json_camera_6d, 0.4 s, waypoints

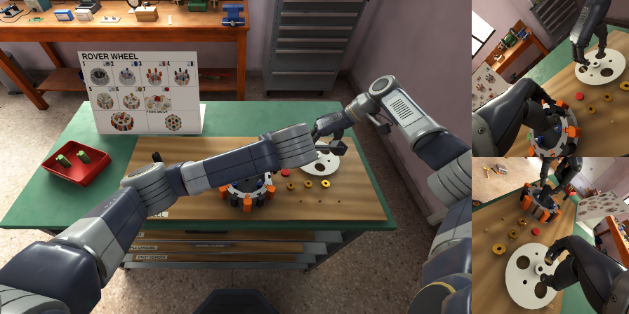R 285 -34 728, -1 61 79, -100 -1 -1, 38, tips 15 20 125, 24 73 125, 6 73 125, -10 40 66, -21 39 59. L 114 12 611, -1 59 81, 0 81 -59, 11, tips 15 -27 124, 16 -59 125, 7 -45 63, -10 -43 56, -22 -42 51. Base. Head 0 52. Camera 637, 0 -61 -79
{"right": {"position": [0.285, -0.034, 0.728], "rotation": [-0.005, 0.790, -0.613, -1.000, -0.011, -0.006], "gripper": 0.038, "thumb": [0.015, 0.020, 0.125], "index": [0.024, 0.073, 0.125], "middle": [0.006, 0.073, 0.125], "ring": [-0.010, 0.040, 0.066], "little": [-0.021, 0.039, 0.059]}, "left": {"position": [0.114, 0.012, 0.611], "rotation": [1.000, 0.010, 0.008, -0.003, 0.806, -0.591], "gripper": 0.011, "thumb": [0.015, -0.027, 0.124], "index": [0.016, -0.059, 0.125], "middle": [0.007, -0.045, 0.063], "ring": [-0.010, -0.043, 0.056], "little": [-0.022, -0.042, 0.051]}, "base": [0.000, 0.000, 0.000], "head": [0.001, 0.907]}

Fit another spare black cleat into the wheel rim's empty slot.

{"right": {"position": [0.284, -0.034, 0.728], "rotation": [-0.005, 0.790, -0.613, -1.000, -0.010, -0.004], "gripper": 0.038, "thumb": [0.015, 0.020, 0.125], "index": [0.024, 0.073, 0.125], "middle": [0.006, 0.073, 0.125], "ring": [-0.010, 0.041, 0.065], "little": [-0.021, 0.039, 0.059]}, "left": {"position": [0.115, 0.024, 0.626], "rotation": [1.000, 0.009, 0.004, -0.005, 0.807, -0.591], "gripper": 0.000, "thumb": [0.017, -0.045, 0.118], "index": [0.019, -0.041, 0.118], "middle": [0.007, -0.045, 0.063], "ring": [-0.010, -0.043, 0.056], "little": [-0.021, -0.041, 0.051]}, "base": [0.000, 0.000, 0.000], "head": [0.003, 0.907]}
